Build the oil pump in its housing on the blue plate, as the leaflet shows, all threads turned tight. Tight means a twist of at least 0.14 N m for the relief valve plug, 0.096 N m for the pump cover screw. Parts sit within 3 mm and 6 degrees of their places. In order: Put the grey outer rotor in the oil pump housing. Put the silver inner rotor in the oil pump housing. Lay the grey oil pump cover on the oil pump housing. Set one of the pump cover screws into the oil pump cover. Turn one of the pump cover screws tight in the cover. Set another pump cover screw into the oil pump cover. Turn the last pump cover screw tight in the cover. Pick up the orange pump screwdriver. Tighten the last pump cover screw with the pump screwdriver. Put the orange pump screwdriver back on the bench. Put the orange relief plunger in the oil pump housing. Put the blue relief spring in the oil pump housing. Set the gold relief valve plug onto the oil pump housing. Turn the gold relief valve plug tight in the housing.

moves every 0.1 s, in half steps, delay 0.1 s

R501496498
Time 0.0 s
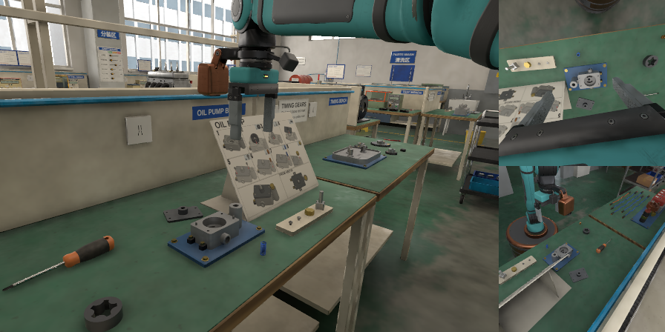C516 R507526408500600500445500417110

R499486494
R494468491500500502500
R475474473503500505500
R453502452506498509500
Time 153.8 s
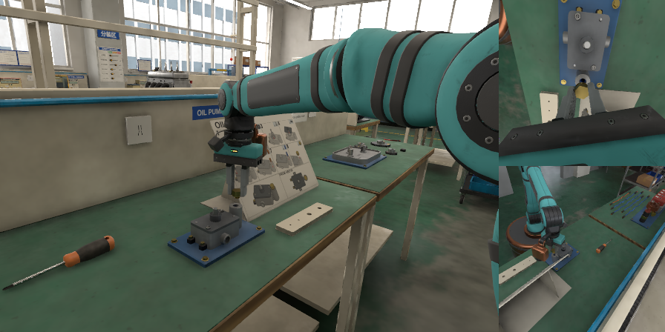C516 R498570430500600500407500536023

hold
hold
hold
R500500498
R500504498
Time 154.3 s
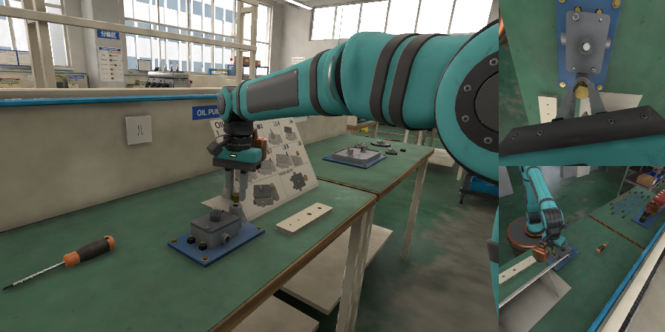C516 R498571430500600500407500536023

R500508498
R500510498
R500510498
R500510498
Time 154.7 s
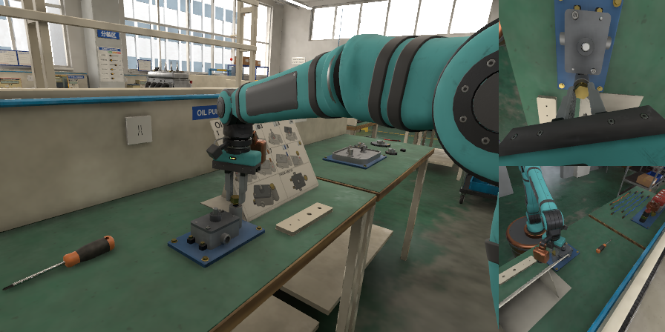C516 R498574430500600500407500536023

R501508498
hold
hold
R500502498500546500500
R500502498500592500500
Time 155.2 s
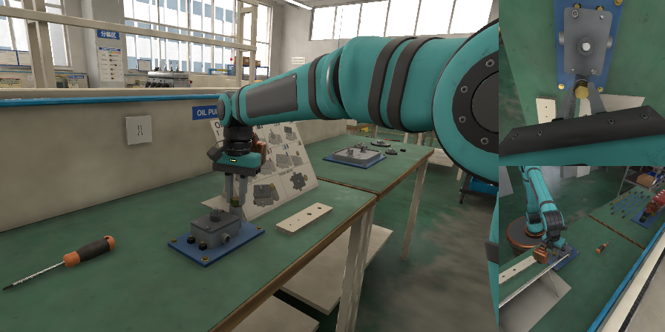C516 R498574430500600500407500537023

R500502498500622500500
R500502498500628500500
R501500498500630500500
R501500498500630500500
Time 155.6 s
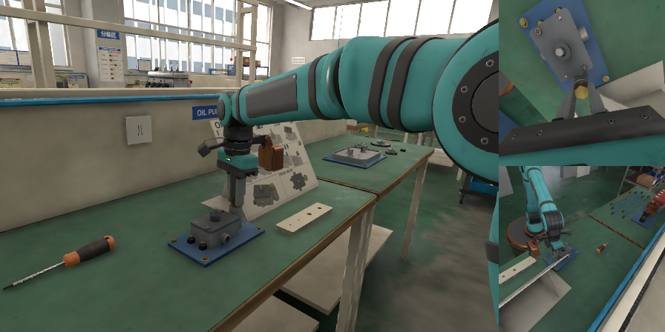C516 R498574430500600500447500585023

R501500498500630500500
R501500498500630500500
R501498498500630500500
R501498498500622500500
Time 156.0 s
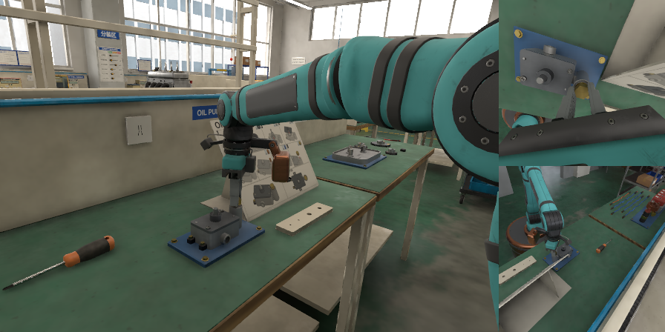C516 R498574430500600500536500593023

R501498498500584500500
R501498496500540500500
hold
hold
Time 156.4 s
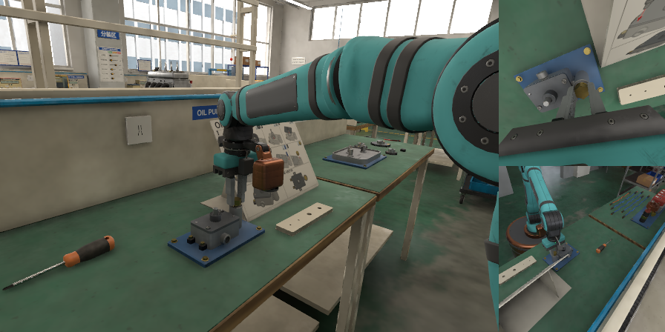C516 R498574430500600500574500567023

hold
R501496498
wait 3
R501496496500460500510
R501498496500422500509
R501498496500396500500
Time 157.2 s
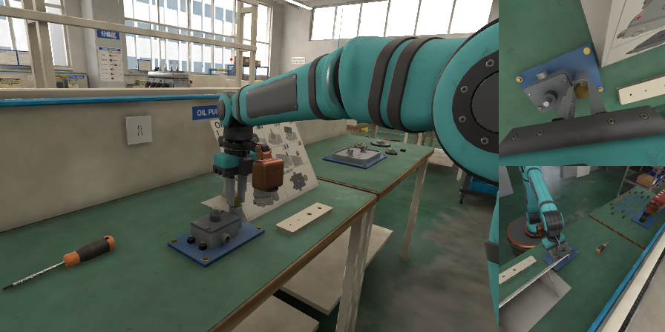C516 R498574430500600500565500576033

R500498498500392500500
R500496498502390500500
R501496498502396500500
R501496498502428500500
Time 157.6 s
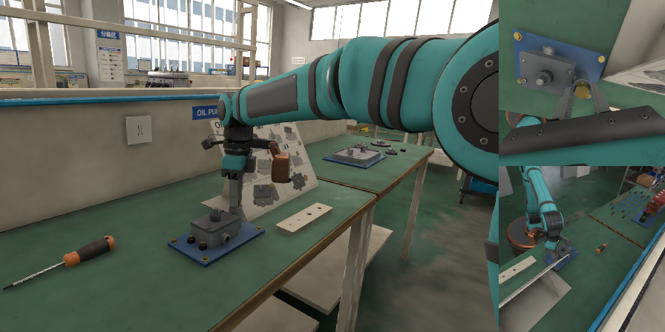C516 R498574430500600500502500600032

R501496498500466500482
hold
R500498498500508500500
R500498498500542500500
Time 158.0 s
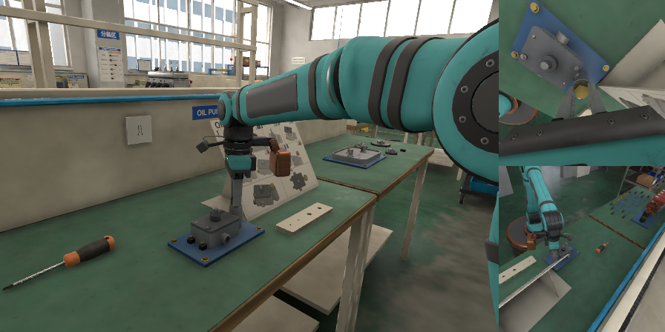C516 R498574430500600500479500598023

R500498498500578500500
R500498498500600500500
R500498498500608500500
R500498498500610500500
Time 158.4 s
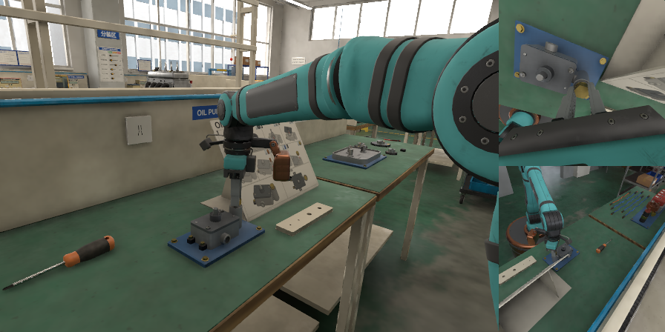C516 R498574430500600500526500597023

R500498498500604500500
R500498498500572500500
hold
hold
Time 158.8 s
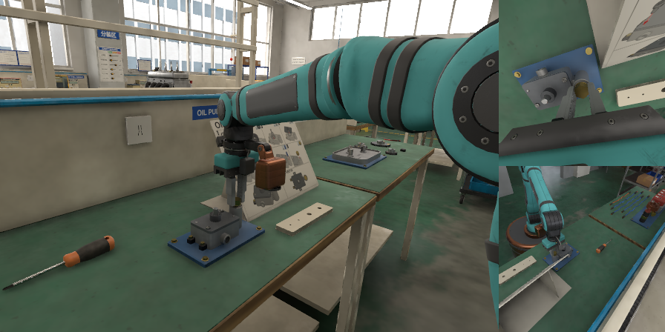C516 R498574430500600500573500568023

hold
hold
R500498498500462500510
R500498498500422500509
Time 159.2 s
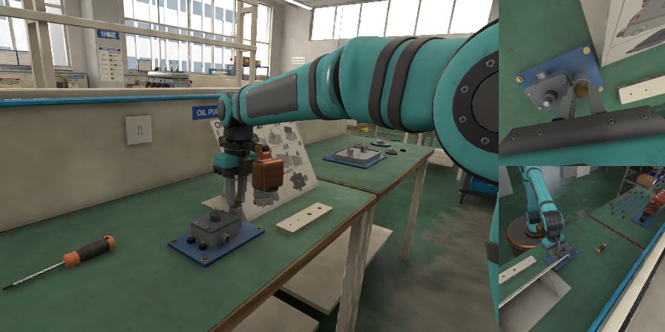C516 R498574430500600500571500571030

R501498498500396500500
R501496498502390500500
R501496498502390500500
R501496496502396500500
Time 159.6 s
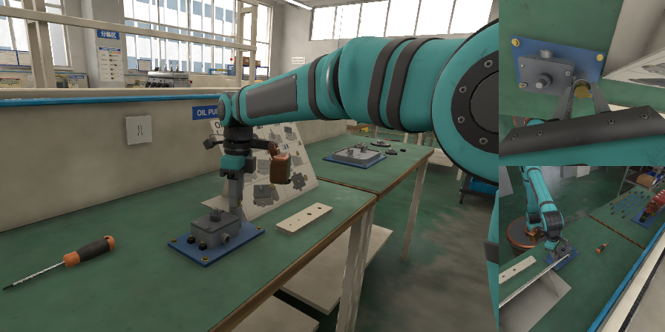C516 R498574430500600500519500598032

R501496496500430500500
R501496498500466500482
R500496498
R500498498500508500500
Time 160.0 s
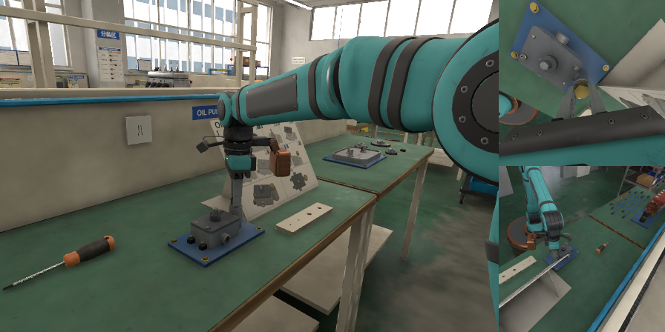C516 R498574430500600500479500598023

R500498498500542500500
R500498498500578500500
R500498498500600500500
R500498498500608500500
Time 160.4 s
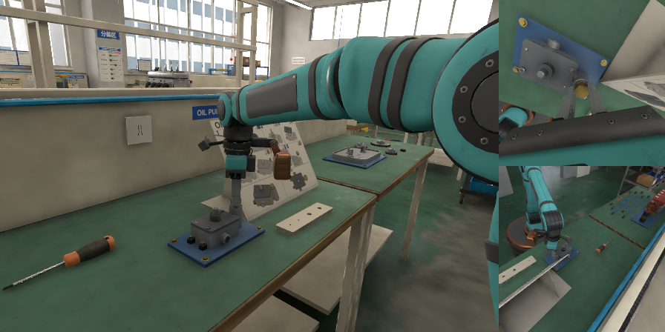C516 R498574430500600500518500598023

R500498498500610500500
R500498498500604500500
R500498498500570500500
R500498498500534500500
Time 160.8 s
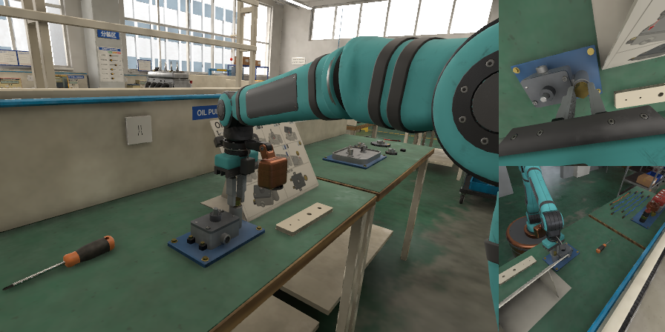C516 R498574430500600500572500570023

hold
hold
hold
R500498498502462500510
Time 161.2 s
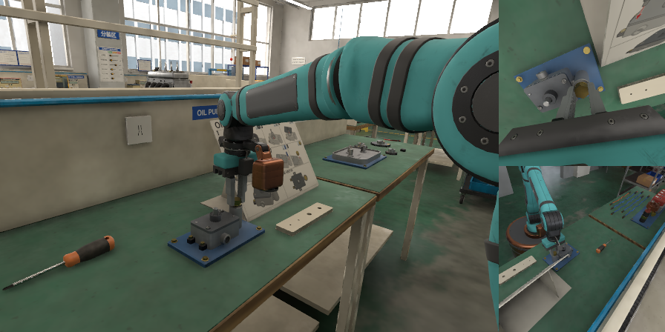C516 R498574430500600500574500567023

R500498498502422500509
R501498498500396500500
R501496498500390500500
R501496498500390500500
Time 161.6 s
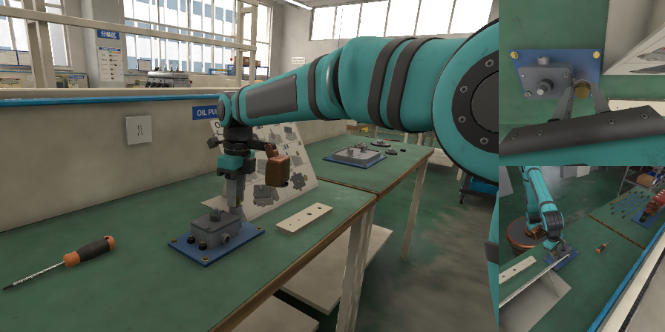C516 R498574430500600500528500596032

R501496498502396500500
R501496496500430500500
R501496496500466500482
R500496498500494500500
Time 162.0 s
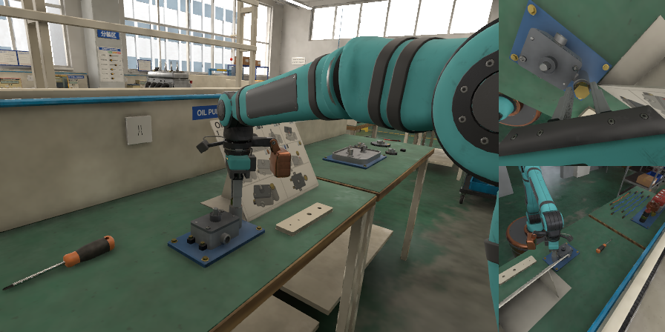C516 R498574430500600500480500598031

R500498498502508500500
R500498498502542500500
R500498498500576500500
R500498498500600500500
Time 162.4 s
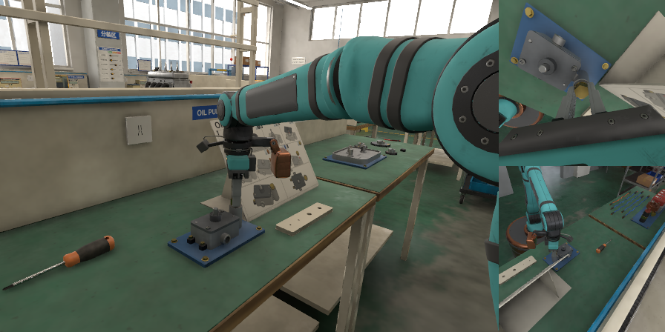C516 R498574430500600500494500600023

R500498498500608500500
R500498498500610500500
R500498498500604500500
R500498498500570500500
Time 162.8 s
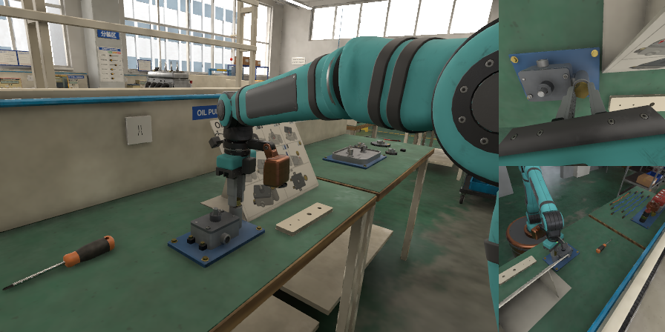C516 R498574430500600500558500582023

R500498498500534500500
hold
hold
hold
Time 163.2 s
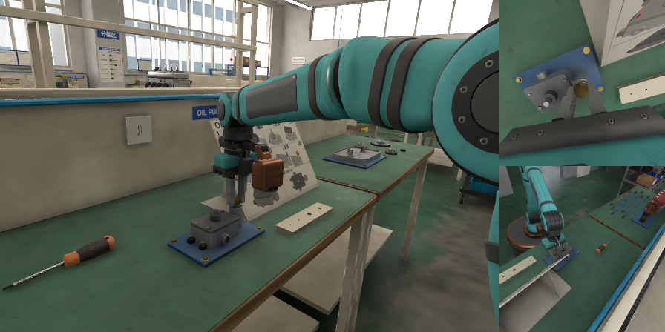C516 R498574430500600500575500566023

R500498498500460500510
R500498498500422500509
R501498498500394500500
R501496498502390500500
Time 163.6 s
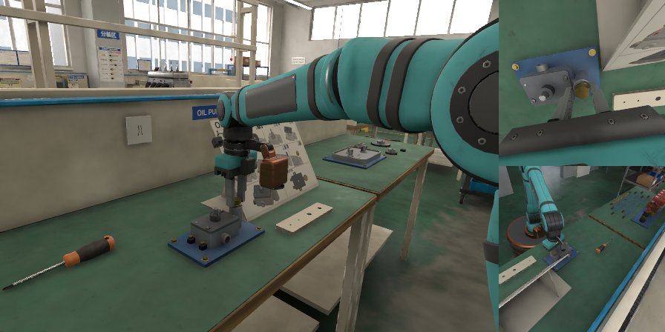C516 R498575430500600499544500590032

R501496498502390501500
R499496496500396500500
R501496498500430500500
R501496498500466500482
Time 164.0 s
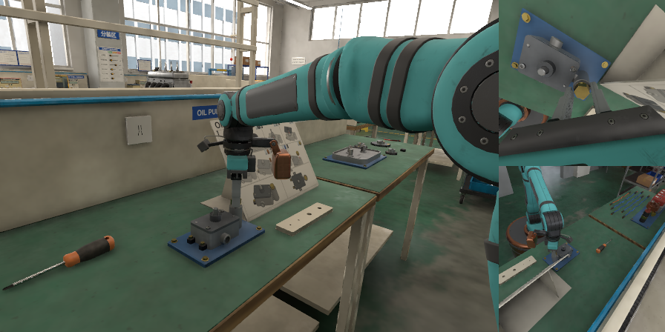C516 R498574430500600500483501599032

hold
R501498496502508500500
R500498498502542500500
R500498498500578500500
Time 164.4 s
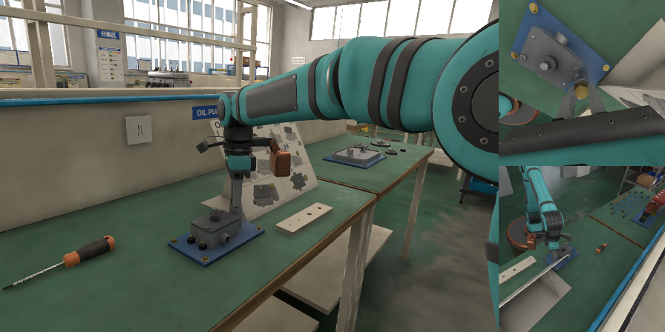C516 R498574430500600500487500599023

R500498498500600500500
R501498498500608500500
R501498498500608500500
R501498498500602500500
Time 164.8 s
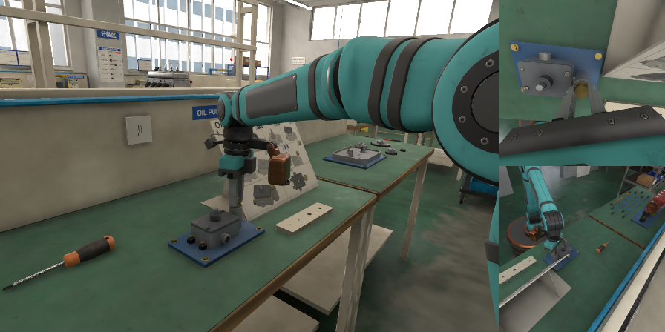C516 R498574430500600500550500586023

R500498498500570500500
R500498498500534500500
hold
hold
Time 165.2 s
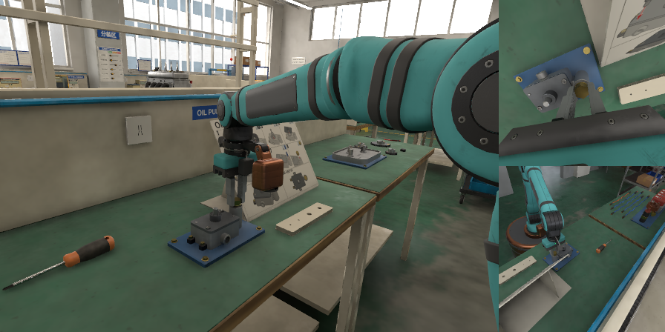C516 R498574430500600500574500567023

hold
R501498498500462500510
R501498498500422500509
R501496498500396500500
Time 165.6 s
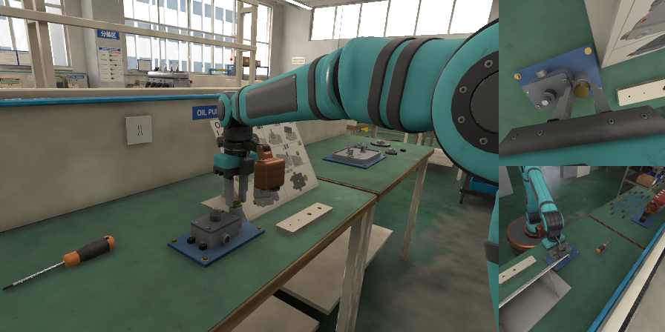C516 R498575430500600500559500581032

R500496498500390500500
R499496496502390500500
R499498496502396500500
R501496496500430502500
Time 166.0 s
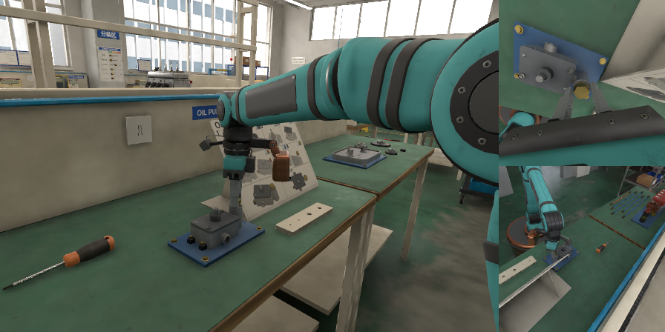C516 R498575430500600500502500600032

R501496498500466500482
hold
R501496498500508500500
R501496498500542500500
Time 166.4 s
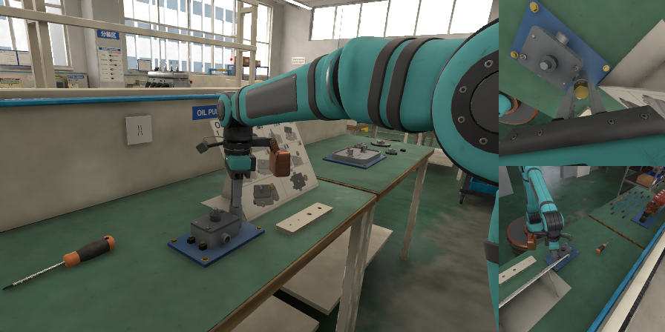C516 R498575430500600500480500598023

R501496498500578500500
R501496498502600500500
R500496498500606500500
R500496498500608500500
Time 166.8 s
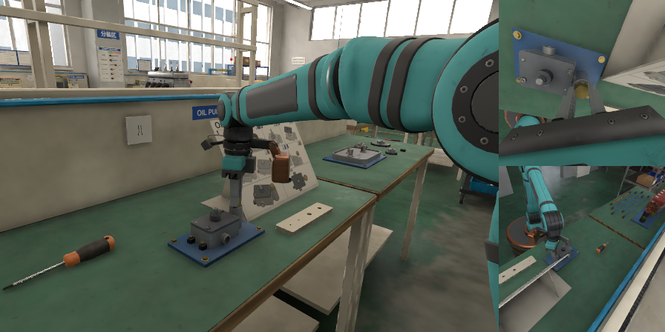C516 R498575430500600500527500596023

R500496498500602500500
R501496498500570500500
R501496498500534500500
hold
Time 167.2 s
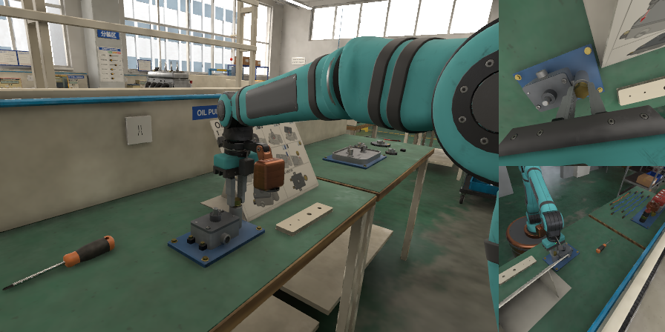C516 R498575430500600500574500567023

hold
hold
R501496498500462500510
R501496498500422500509
